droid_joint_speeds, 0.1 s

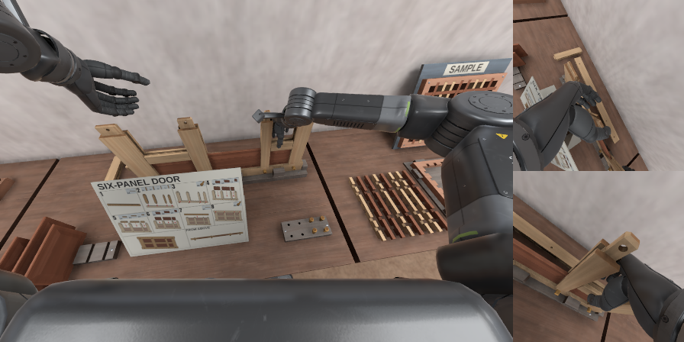R joints 90 32 -99 100 56 -65 69, 522 -77 225, -4 0 -100, 99 16 -4, 40, tips 15 19 125, 21 74 126, 4 74 125, -13 75 122, -28 77 109. L joints 82 68 -50 124 73 -97 155, 454 281 457, 63 -55 -55, -19 -79 58, 54, tips 15 -12 124, 21 -82 126, 4 -81 125, -13 -82 122, -27 -84 109. Torso joints 393. Base. Head 0 55. Camera 65 -1 675, 57 0 -82, 0 -100 0

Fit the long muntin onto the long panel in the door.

[0.20, 0.02, 0.18, 0.02, 0.28, -0.20, -0.16, 0.58, 0.000, 0.000, 0.000, 0.000, 0.000, 0.000, 0.000, 0.000, 0.000, 0.000, 0.000, 0.000, 0.000, 0.000, 0.000, -0.26, 0.58, -0.01, 0.13, 0.09, 0.11, -0.33, 0.42, 0.000, 0.000, 0.000, 0.000, 0.000, 0.000, 0.000, 0.000, 0.000, 0.000, 0.000, 0.000, 0.000, 0.000, 0.000, 0.000, 0.000, 0.000, 0.00, 0.00, 0.00]
